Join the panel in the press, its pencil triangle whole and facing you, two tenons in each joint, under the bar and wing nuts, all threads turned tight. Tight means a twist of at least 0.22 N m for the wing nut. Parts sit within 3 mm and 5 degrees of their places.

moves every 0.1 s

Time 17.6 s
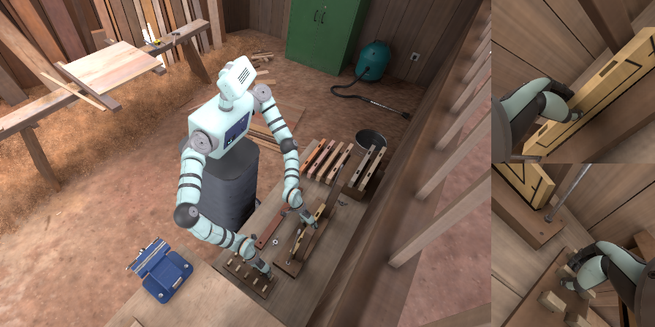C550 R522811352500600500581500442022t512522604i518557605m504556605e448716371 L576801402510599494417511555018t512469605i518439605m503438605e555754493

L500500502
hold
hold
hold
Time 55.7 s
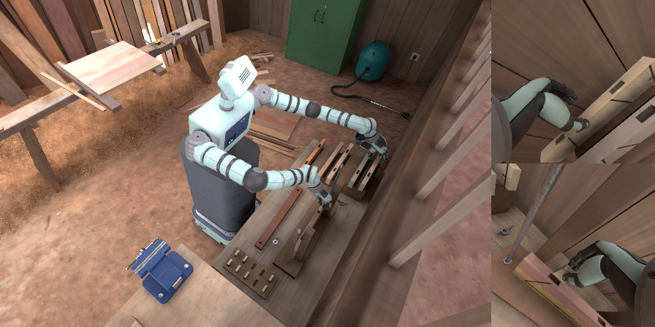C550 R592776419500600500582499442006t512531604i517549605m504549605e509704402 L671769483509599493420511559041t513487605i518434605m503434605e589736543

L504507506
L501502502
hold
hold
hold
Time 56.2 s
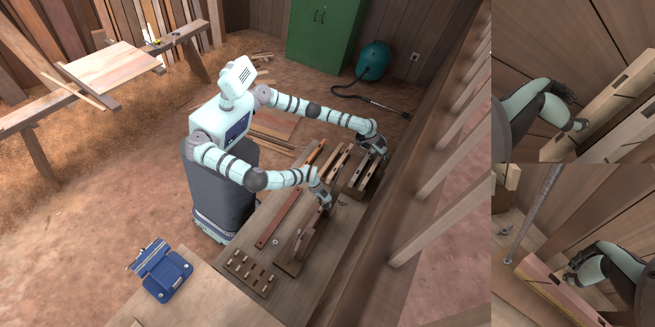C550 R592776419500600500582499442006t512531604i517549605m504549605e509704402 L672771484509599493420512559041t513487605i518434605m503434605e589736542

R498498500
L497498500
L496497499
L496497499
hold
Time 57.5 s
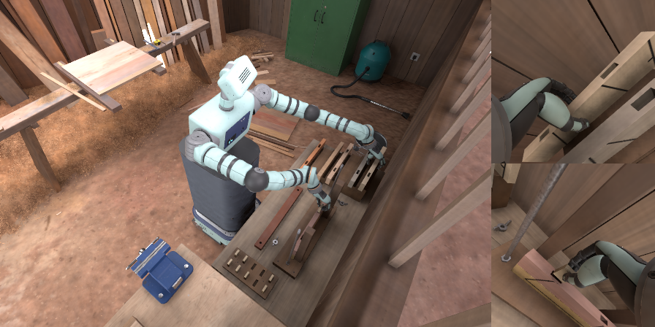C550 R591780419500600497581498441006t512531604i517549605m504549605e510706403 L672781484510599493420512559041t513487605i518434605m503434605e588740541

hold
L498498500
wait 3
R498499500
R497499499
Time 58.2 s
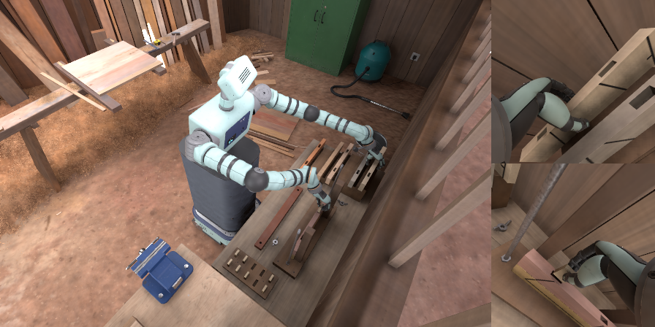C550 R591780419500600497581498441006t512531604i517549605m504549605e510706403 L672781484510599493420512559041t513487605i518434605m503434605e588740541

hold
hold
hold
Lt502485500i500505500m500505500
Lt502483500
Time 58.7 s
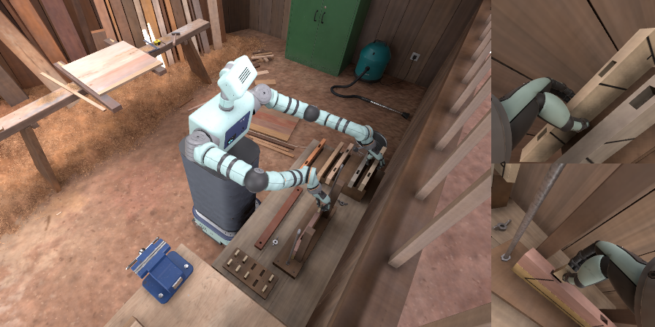C550 R591780419500600497581498441006t512531604i517549605m504549605e510706403 L672781484510599493420512559038t513485605i518435605m503435605e588740541

Lt502482500i500504500
Lt501488499
Lt501490498
Lt501486496
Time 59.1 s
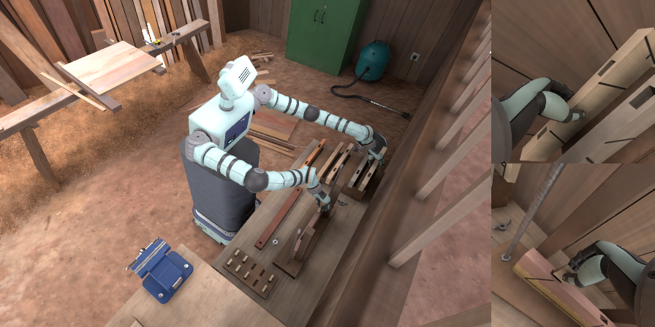C550 R591780419500600497581498441006t512531604i517549605m504549605e510706403 L672781484510599493420512559020t515470605i518438605m503438605e588740541

Lt501482494
Lt500481493i499503500m501503499
Lt500482493i499506500m501505499
Lt499485493i499510498m501509497
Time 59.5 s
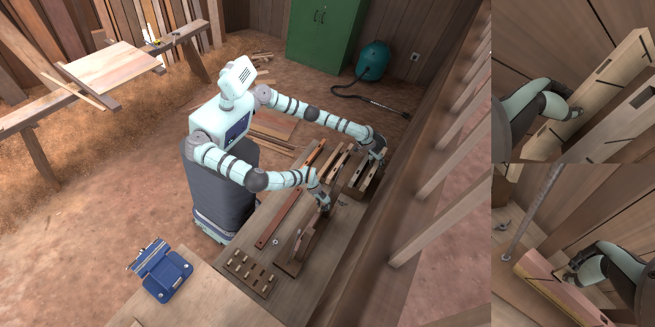C550 R591780419500600497581498441006t512531604i517549605m504549605e510706403 L672781484510599493420512559018t514465604i517435606m504435606e588740541

Lt498487494i500511498
hold
hold
R499499501499500499500
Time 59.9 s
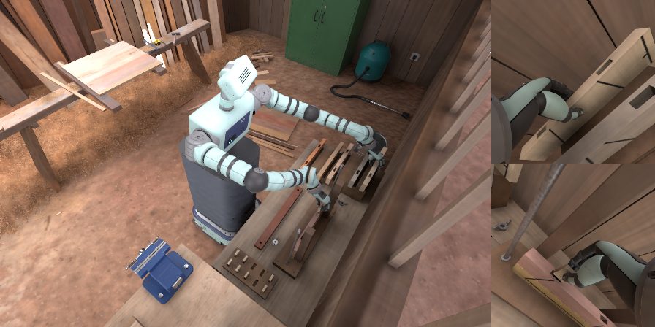C550 R591780419500600497581498441006t512531604i517549605m504549605e510706403 L672782484510599493420512559017t513466604i518437605m504437605e588740541

R500500501
R499501501
R498502500
R498503500
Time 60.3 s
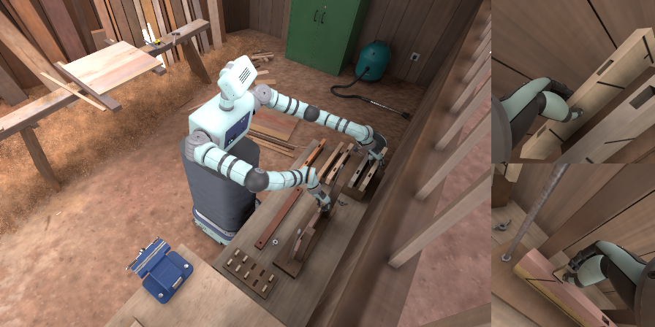C550 R591781419501600496581497441006t512531604i517549605m504549605e510707403 L672782484510599493420512559017t513467604i518437605m504437605e588740541

R499504500
R499506500
R498508500
R498508500
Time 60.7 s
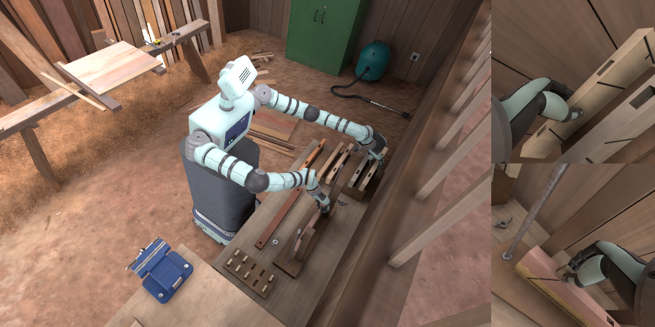C550 R591784419501600496581497441006t512531604i517549605m504549605e511709404 L672782484510599493420512559017t513467604i518437605m504437605e588740541

R498506500
R498503500
hold
hold
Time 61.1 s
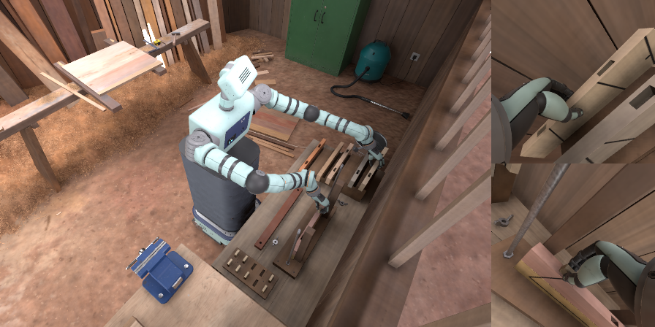C550 R591786419501600496581497441006t512531604i517549605m504549605e511711404 L672782484510599493420512559017t513467604i518437605m504437605e588740541

Rt499500500i501500501m499500500 L498492500
Ri500500501 L498485500
Rt500499500i500500499m500501500 L497476500
Rt500499500i499501499 L497469500
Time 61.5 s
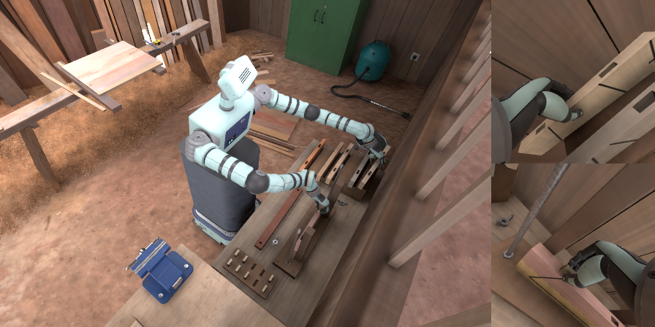C550 R592787419501600496581497441008t512529605i517550606m504550606e511711404 L672777484510599493420512559018t512467604i518437605m504436605e588739542

Rt500499500i500502499m501502500 L494469501
R498496499t500498500i500503500m501503500 L489474501
R496485498t500494500i500506501m500506500 L481484503
R493476497t501494500 L472493504
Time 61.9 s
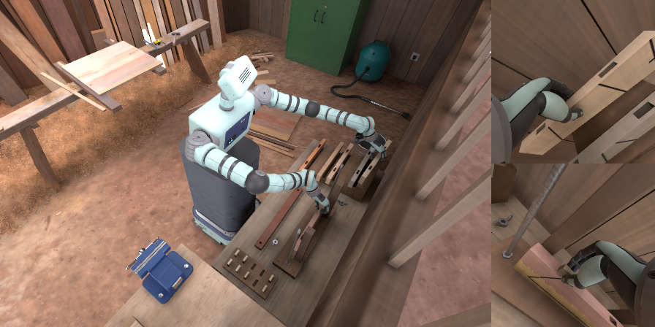C550 R591784419501600496581497441014t512527605i517553605m505553605e510709403 L668767484510599493420512559018t512467604i518437605m504436605e588737548

R486480492t501495500i500503501e491484489 L462497506
R477489484m499501500e485487482 L454498506
R466497477501500500500i501500500e476491474 L450498506
R459502471 L449499506
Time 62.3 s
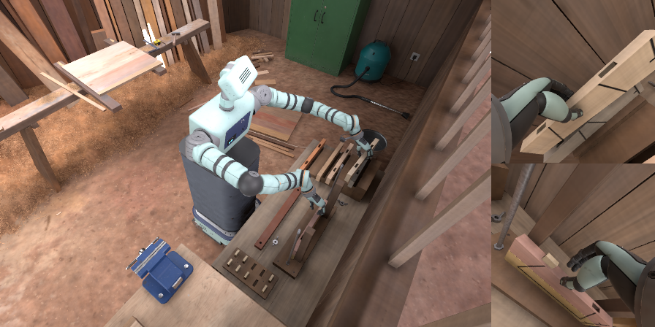C550 R582779412501600496581497441021t512523605i517556606m504557605e503702395 L650767487511599493420513558018t512467604i518437605m504436605e584742563

R456503468 L449499507
R454505468 L450500507
R454505468501500501500 L453499507
R454505468e460497478 L458499506
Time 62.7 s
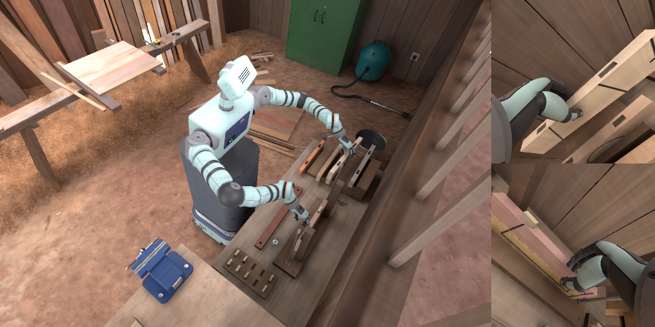C550 R562782398501600497581497441021t512522605i518556606m503557605e485701381 L628767490511599493420513559018t512467604i518438605m504436605e579743575

R455506466e459497481 L466499504
R457508465e459501484 L476499503
R458511465e459502487 L487499502
R459512465501500501500 L494498501
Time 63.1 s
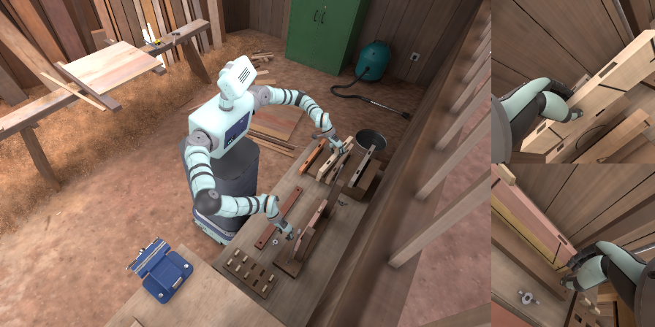C550 R543786383501600497581498441021t512522605i518556606m503557605e466701374 L618768492510599493420512559018t512467604i518438605m504436605e577743579

R460512464
R460512464
R459512465500500500500
R459512465
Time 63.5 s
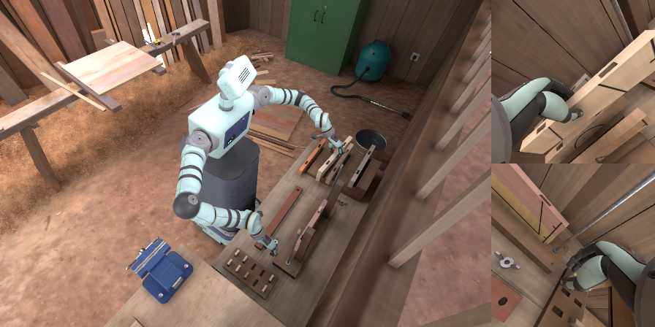C550 R526792368500600499581499441021t512522605i518556606m503557605e448702372 L617768492510599493420512559018t512467604i518438605m504436605e577743579

R460512464e473500501
R461512465501500500500e479499502
R466513471
R472515477
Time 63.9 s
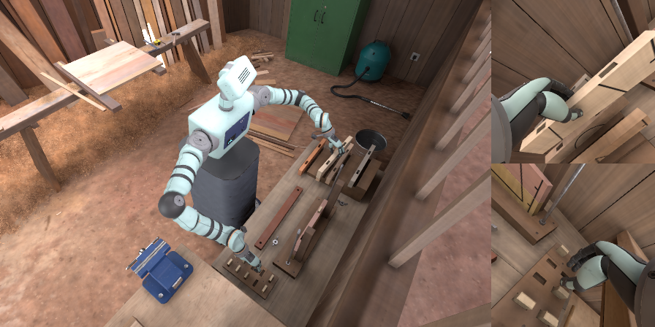C550 R509798353501600500581499442021t512522605i518556606m503557605e437702373 L617768492510599493420512559018t512467604i518438605m504436605e577743579

R482519485
R491520492
R496521498
R499519501
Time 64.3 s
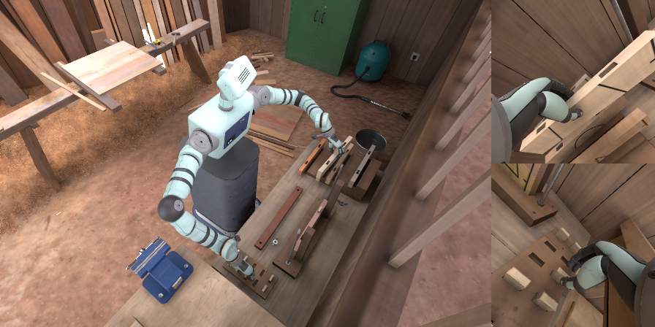C550 R504807348500600500581500442022t512522605i518556606m503557605e436709372 L617768491510599493420512559018t512467604i518438605m504436605e577743579

R499511501
R499503501
hold
hold
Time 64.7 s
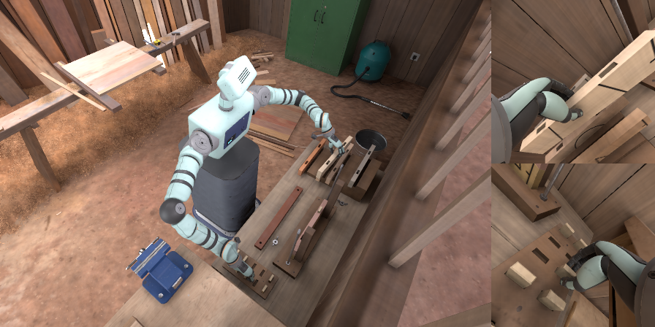C550 R504811348500600500581500441022t512522605i518556606m503557605e437712372 L617768492510599493420512559018t512467604i518438605m504436605e577743579

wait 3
R501498501 L500498501
hold
L500498501
hold
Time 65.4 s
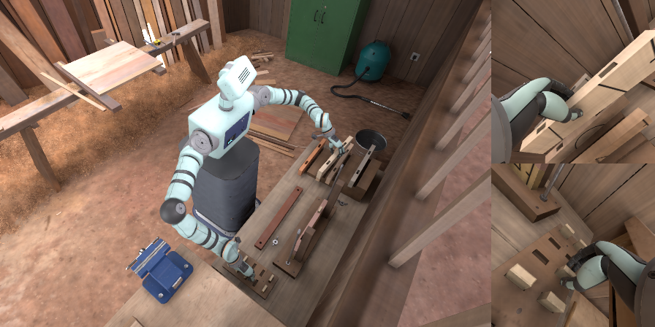C550 R504811348500600500581500441022t512522605i518556606m503557605e437712372 L618768492510599493420512559018t512467604i518438605m504436605e577743579

hold
Rt501507500i500495500m500495500
Rt501508500i500493500m500492500
hold
hold
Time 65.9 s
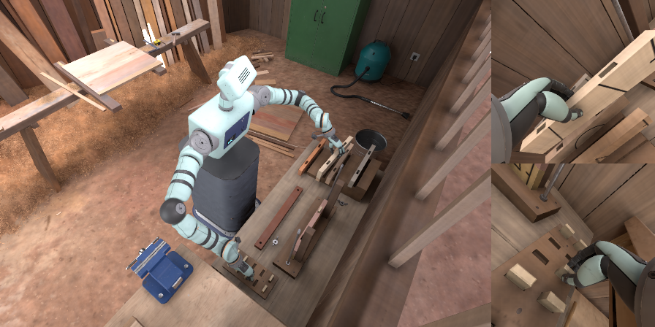C550 R504811348500600500581500441009t513529605i518550606m503550606e437712372 L618768492510599493420512559018t512467604i518438605m504436605e577743579

Rt500502500
Rt500503499i500498499m500499499
Rt500505499i499497499m500498499
Rt500506498i499496498m500498498
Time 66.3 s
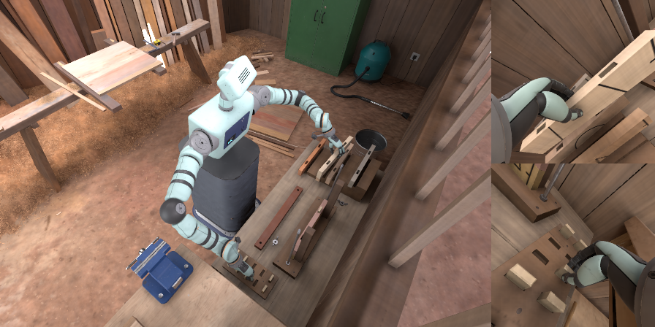C550 R504811348500600500581500441007t513530605i518549605m503549605e437712372 L618768492510599493420512559018t512467604i518438605m504436605e577743579

Rt499507498
Rt499508498i499496499
Rt499508497i500496499m500497499
Rt500508497i500495500m500497500
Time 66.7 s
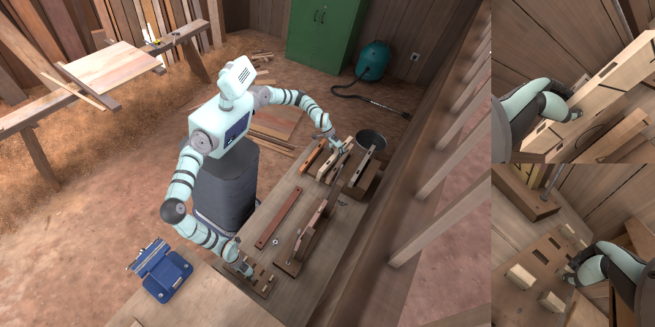C550 R504811348500600500581500441006t512531604i517549605m503550605e437712372 L618768492510599493420512559018t512467604i518438605m504436605e577743579

hold
R499494501
R499487501
R499476501
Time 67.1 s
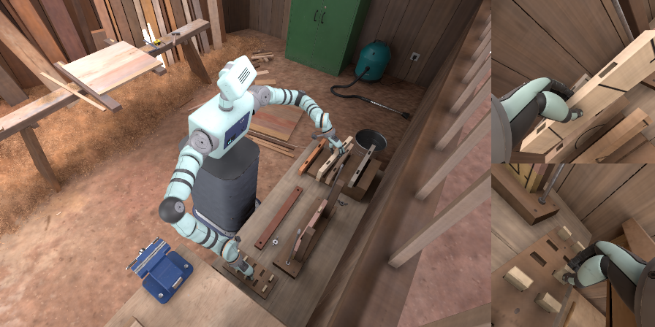C550 R504807348500600500581499441006t512531604i517549606m503550606e436710372 L618768491510599493420512559018t512467604i518438605m504436605e577743579

R500468502
R506467506
R514470512e507480502 Le501500497
R524476520
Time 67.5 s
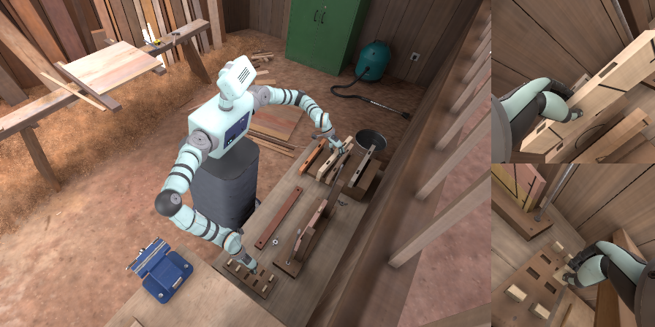C550 R509794352501600499581499441006t512531604i517549606m503550606e435700373 L618768492510599493420512559018t512467604i518438605m504436605e577743579

R533481527
R538483531
R540483532
R539482533e535495500
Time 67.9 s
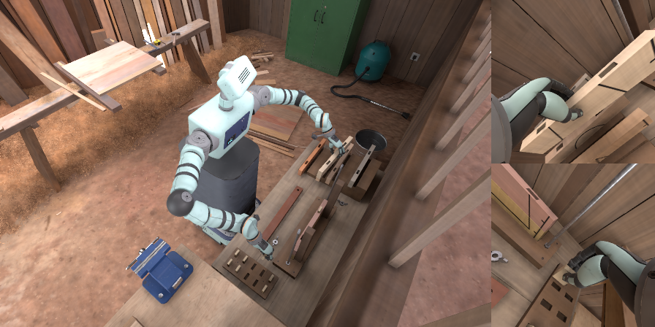C550 R526787365500600500581500441006t512531604i517549606m503550606e446698373 L618768492510599493420512559018t512467604i518438605m504436605e577743579

R538481534e537493502
R536481536e536493504
R534480536500499500500e535492506
R533478536e536489509
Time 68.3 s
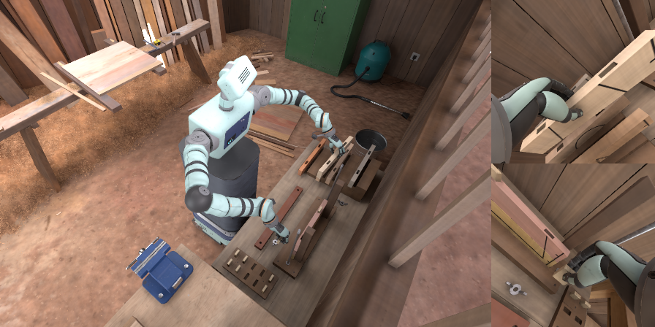C550 R542779380500600499581500442006t512531604i517549606m503550606e461694374 L618768492510599493420512559018t512467604i518438605m504436605e577743579

R531482534
R532485522
R532491509
R533496497
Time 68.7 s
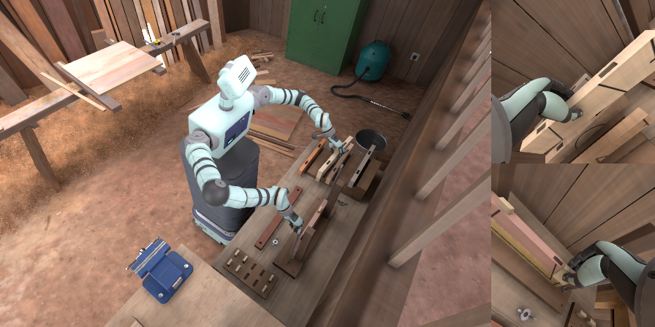C550 R557774388500600500581500442006t512531604i517549606m503550606e475692379 L618768492510599493420512559018t512467604i518438605m504436605e577743579

R532499489
R523503489
R512506493500500499500
R504504496
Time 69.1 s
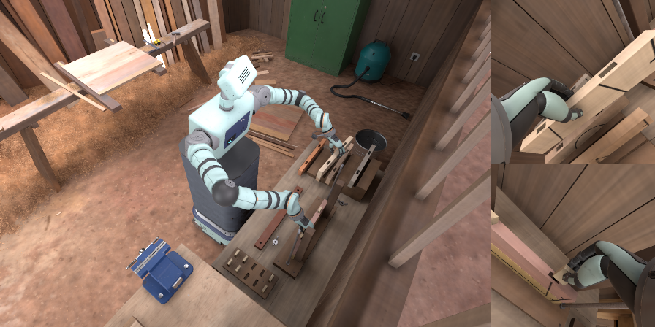C550 R566776384500600500581500442006t512531604i517549606m503550606e483696381 L618768492510599493420512559018t512467604i518438605m504436605e577743579

R501501498
hold
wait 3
R498498500
R497498500
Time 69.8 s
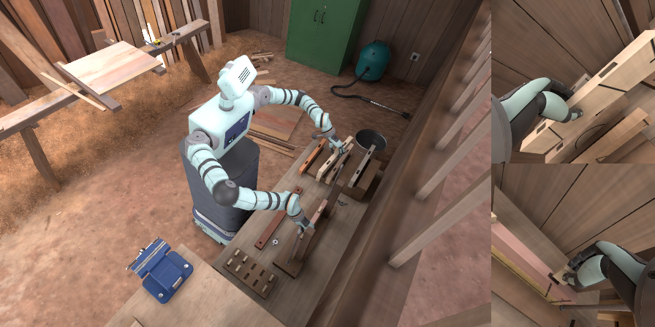C550 R567776384500600500581500442006t512531604i517549606m503550606e483696381 L618768492510599493420512559018t512467604i518438605m504436605e577743579

hold
hold
hold
R498501500498501497500
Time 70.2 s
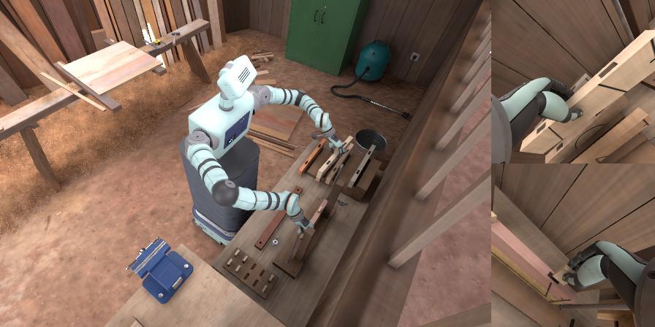C550 R567776384501600499581499442006t512531604i517549606m503550606e483696381 L618768492510599493420512559018t512467604i518438605m504436605e577743579

R497504501497501494500e498505498
R497504501497500493500e497507497
R498503501498500493500e498510497
R498503501498501494500
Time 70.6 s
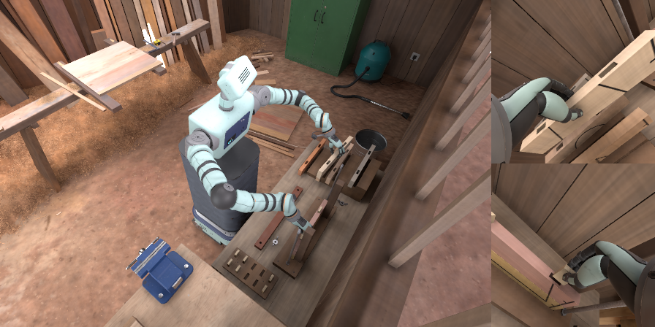C550 R566779384511599495580489441006t512531604i517549606m503550606e482699380 L618768492510599493420512559018t512467604i518438605m504436605e577743579

R498502501498501495500
R498500501499500497500
R498499500
hold
hold
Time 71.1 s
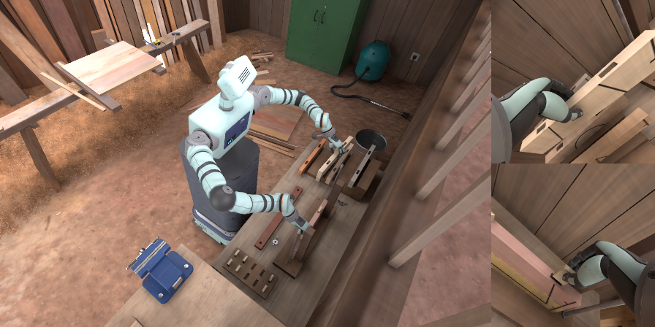C550 R566779384514599494580485441006t512531604i517549606m503550606e481701379 L618768492510599493420512559018t512467604i518438605m504436605e577743579

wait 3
R499500500500500499500
R500501501
R499501501499500499500
R499501500
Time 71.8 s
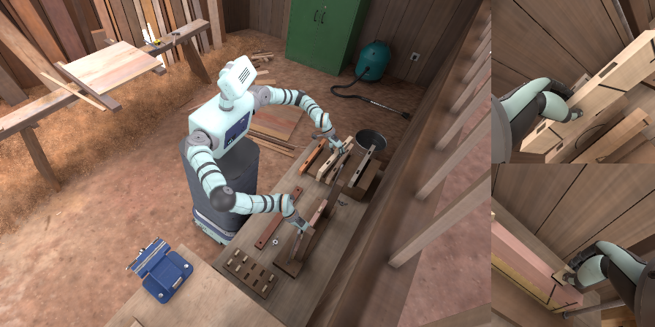C550 R567780384515599493579484441006t512531604i517549606m503550606e481702379 L618768492510599493420512559018t512467604i518438605m504436605e577743579

R499503500
R499505500
R498506500
R498508501
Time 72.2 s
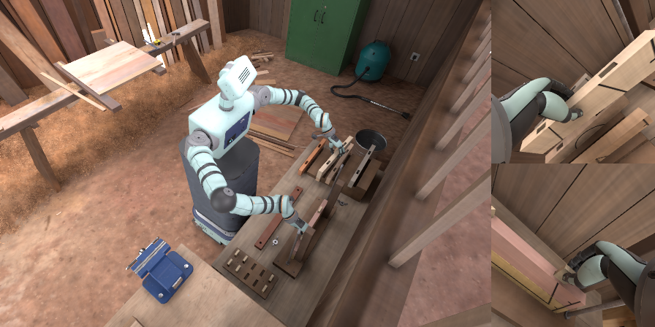C550 R567783384515599493579484441006t512531604i517549606m503550606e481704379 L618768492510599493420512559018t512467604i518438605m504436605e577743579

R499508501
R499507500
hold
hold
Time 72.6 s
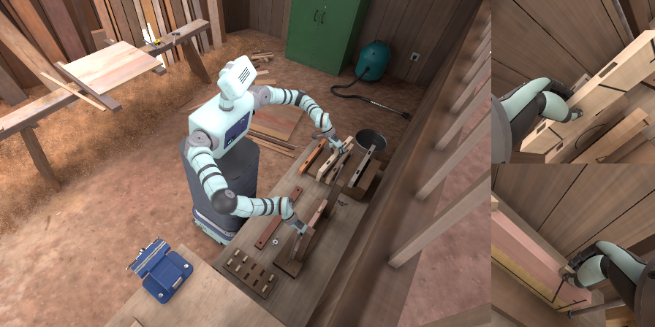C550 R567786384515599493579484441006t512531604i517549606m503550606e482706379 L618768492510599493420512559018t512467604i518438605m504436605e577743579

hold
Rt499500500i500500499m500499499
Rt499500500i500500499m500499500 L498497498
Rt500499500i500501500m500501500 L491497489
